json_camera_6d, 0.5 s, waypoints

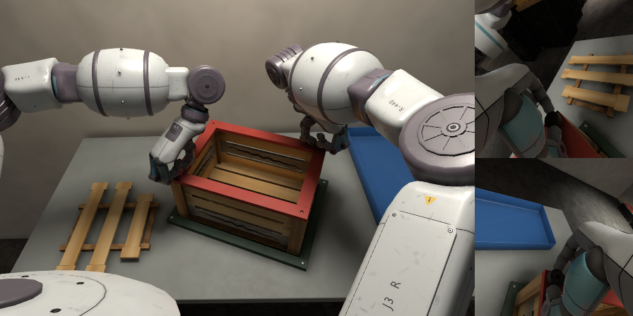R 232 -25 835, 3 71 70, 80 41 -44, 15, tips 24 31 133, 26 77 135, 9 54 93. L -156 46 778, 3 71 71, 66 -55 52, 13, tips 24 -32 133, 26 -78 135, 9 -54 92. Base. Camera 764, -3 -71 -71
{"right": {"position": [0.232, -0.025, 0.835], "rotation": [0.600, -0.576, 0.555, 0.800, 0.406, -0.443], "gripper": 0.015, "thumb": [0.024, 0.031, 0.133], "index": [0.026, 0.077, 0.135], "middle": [0.009, 0.054, 0.093]}, "left": {"position": [-0.156, 0.046, 0.778], "rotation": [-0.753, -0.447, 0.483, 0.657, -0.546, 0.519], "gripper": 0.013, "thumb": [0.024, -0.032, 0.133], "index": [0.026, -0.078, 0.135], "middle": [0.009, -0.054, 0.092]}, "base": [0.000, 0.000, 0.000]}

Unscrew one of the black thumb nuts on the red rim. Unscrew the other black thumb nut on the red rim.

{"right": {"position": [0.235, -0.025, 0.836], "rotation": [-0.289, -0.672, 0.681, 0.957, -0.225, 0.184], "gripper": 0.000, "thumb": [0.025, 0.038, 0.131], "index": [0.027, 0.071, 0.133], "middle": [0.009, 0.053, 0.089]}, "left": {"position": [-0.154, 0.043, 0.781], "rotation": [-0.973, 0.187, -0.139, -0.230, -0.683, 0.693], "gripper": 0.000, "thumb": [0.025, -0.040, 0.132], "index": [0.027, -0.070, 0.132], "middle": [0.009, -0.054, 0.085]}, "base": [0.001, 0.000, 0.000]}
